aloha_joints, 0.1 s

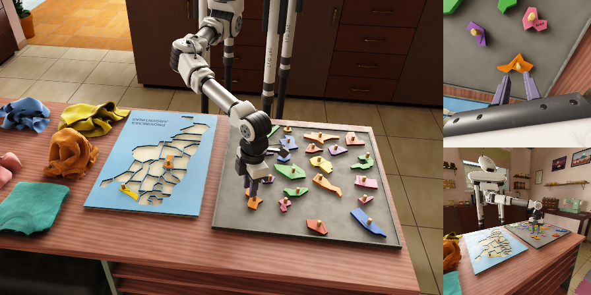R joints 1 95 -100 65 -82 83 -73, 796 329 844, 0 0 -100, 70 71 0, 28. Torso joints 603. Base. Camera 1524 566 1631, -70 -32 -64, -41 91 1
[0.018, 1.654, -1.750, 1.130, -1.423, 1.448, -1.267, 0.25, 0.603, 0.000, 0.000, 0.000]

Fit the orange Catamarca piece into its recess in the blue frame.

[-0.009, 1.644, -1.753, 1.117, -1.429, 1.437, -1.256, 0.25, 0.603, 0.000, 0.000, 0.000]
